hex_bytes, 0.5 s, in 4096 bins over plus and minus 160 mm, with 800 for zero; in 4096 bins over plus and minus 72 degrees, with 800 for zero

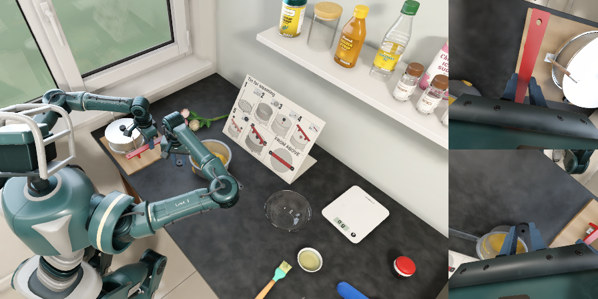R -165 944 777, 0 100 0, -99 0 12, 25. L -310 995 917, 1 100 0, -64 1 77, 23. Base. Camera 1091, 1 75 67, 100 -1 0

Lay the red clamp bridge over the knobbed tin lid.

800800800800800800FFF8047FF75380180079CFF4800800800
